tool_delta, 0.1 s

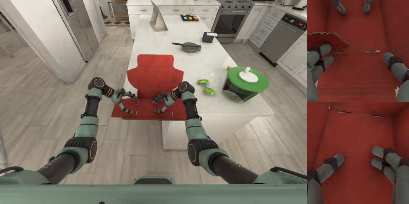R 16 609 438, -70 72 2, -9 -11 99, 49, tips 0 -34 145, 12 33 147, -12 32 146. L -135 583 436, 71 71 -1, -9 8 -99, 91, tips 0 54 145, 12 -55 146, -12 -53 146. Base. Head 0 52. Camera 631, 0 79 62, 100 0 0

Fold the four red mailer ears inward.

R493498507501499500505t500499500i500500500m500506501 L519494523498500500498t500500500i500503500m500500500
